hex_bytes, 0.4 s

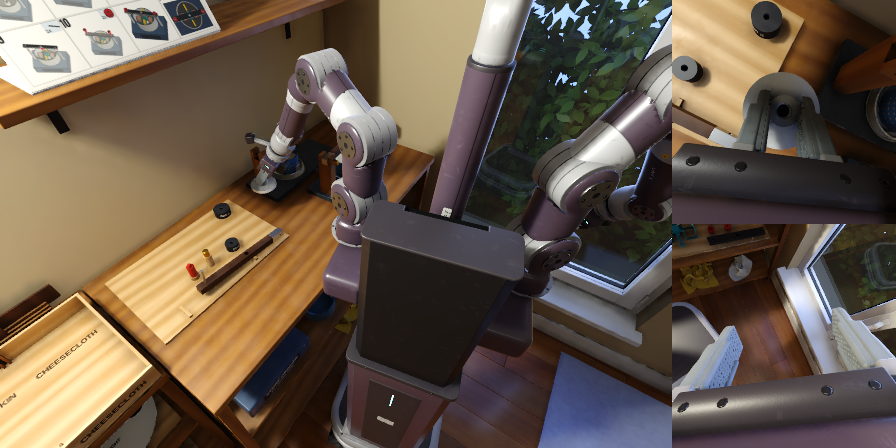R 568 597 628, -14 73 67, 72 -38 58, 94. L -250 668 872, -51 84 18, 33 0 95, 29. Base. Camera 848, -1 71 70, 100 2 0

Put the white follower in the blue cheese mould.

7FD80480380080080000077ACB67B37407E4936FDB800800800
